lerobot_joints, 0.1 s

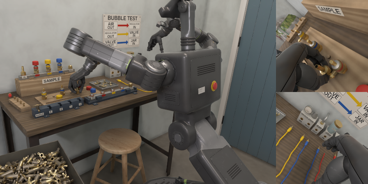R joints 119 58 -71 122 -96 98 -119, 453 -223 234, 0 0 -100, 100 0 0, 96, tips 15 -12 123, 21 106 124, 4 106 125, -13 107 122, -28 104 102. L joints 123 33 -125 95 78 -89 127, 569 267 28, -1 0 -100, -37 -93 1, 15, tips 14 -33 124, 24 -64 126, 6 -62 124, -10 -40 59, -21 -40 54. Torso joints 168. Base. Camera -509 857 479, 67 -66 -35, -69 -73 6
{"right_j1.pos": 119.4, "right_j2.pos": 58.2, "right_j3.pos": -71.1, "right_j4.pos": 121.5, "right_j5.pos": -96.5, "right_j6.pos": 97.7, "right_j7.pos": -118.6, "right_grip.pos": 100, "right_thumb_x.pos": 14.9, "right_thumb_y.pos": -12.0, "right_thumb_z.pos": 123.1, "right_index_x.pos": 21.1, "right_index_y.pos": 105.6, "right_index_z.pos": 124.2, "right_middle_x.pos": 3.9, "right_middle_y.pos": 106.3, "right_middle_z.pos": 125.3, "right_ring_x.pos": -12.6, "right_ring_y.pos": 106.7, "right_ring_z.pos": 121.6, "right_little_x.pos": -28.1, "right_little_y.pos": 104.4, "right_little_z.pos": 102.2, "left_j1.pos": 123.4, "left_j2.pos": 33.1, "left_j3.pos": -125.0, "left_j4.pos": 95.0, "left_j5.pos": 77.6, "left_j6.pos": -88.6, "left_j7.pos": 127.5, "left_grip.pos": 15, "left_thumb_x.pos": 13.9, "left_thumb_y.pos": -33.3, "left_thumb_z.pos": 124.5, "left_index_x.pos": 23.8, "left_index_y.pos": -64.0, "left_index_z.pos": 125.7, "left_middle_x.pos": 6.5, "left_middle_y.pos": -61.7, "left_middle_z.pos": 124.3, "left_ring_x.pos": -9.7, "left_ring_y.pos": -40.0, "left_ring_z.pos": 59.4, "left_little_x.pos": -21.3, "left_little_y.pos": -39.9, "left_little_z.pos": 53.6, "t1.pos": 167.8, "forward.pos": 0.0, "left.pos": 0.0, "turn_left.pos": 0.0}

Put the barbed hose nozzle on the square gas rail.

{"right_j1.pos": 119.4, "right_j2.pos": 58.2, "right_j3.pos": -71.1, "right_j4.pos": 121.6, "right_j5.pos": -96.4, "right_j6.pos": 97.7, "right_j7.pos": -118.6, "right_grip.pos": 100, "right_thumb_x.pos": 14.9, "right_thumb_y.pos": -12.0, "right_thumb_z.pos": 123.1, "right_index_x.pos": 21.1, "right_index_y.pos": 105.6, "right_index_z.pos": 124.3, "right_middle_x.pos": 3.9, "right_middle_y.pos": 106.3, "right_middle_z.pos": 125.3, "right_ring_x.pos": -12.6, "right_ring_y.pos": 106.7, "right_ring_z.pos": 121.6, "right_little_x.pos": -28.2, "right_little_y.pos": 104.3, "right_little_z.pos": 102.2, "left_j1.pos": 126.5, "left_j2.pos": 35.2, "left_j3.pos": -124.0, "left_j4.pos": 98.6, "left_j5.pos": 77.8, "left_j6.pos": -89.9, "left_j7.pos": 124.9, "left_grip.pos": 0, "left_thumb_x.pos": 16.7, "left_thumb_y.pos": -47.1, "left_thumb_z.pos": 120.6, "left_index_x.pos": 22.3, "left_index_y.pos": -55.3, "left_index_z.pos": 123.1, "left_middle_x.pos": 6.4, "left_middle_y.pos": -59.0, "left_middle_z.pos": 123.0, "left_ring_x.pos": -9.8, "left_ring_y.pos": -41.0, "left_ring_z.pos": 57.4, "left_little_x.pos": -21.2, "left_little_y.pos": -40.7, "left_little_z.pos": 52.3, "t1.pos": 167.9, "forward.pos": 0.0, "left.pos": 0.0, "turn_left.pos": 0.0}
